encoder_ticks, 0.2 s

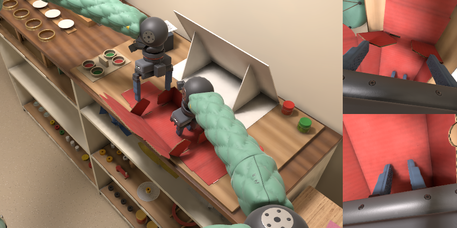R joints 95 19 -104 96 -81 64 -23, 747 138 29, -3 24 -97, 99 12 0, 30. L joints 111 55 -117 110 -70 75 146, 711 279 96, -12 -16 -98, 98 12 -14, 110. Torso joints 614. Base. Camera 306 -531 939, 35 60 -72, 87 -50 1
3131,2260,868,3139,1122,2777,1792,30,3316,2671,715,3296,1248,2896,3710,110,614,0,0,2048

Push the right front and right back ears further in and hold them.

3126,2259,863,3138,1117,2774,1792,30,3320,2678,706,3313,1244,2888,3719,110,612,0,0,2048
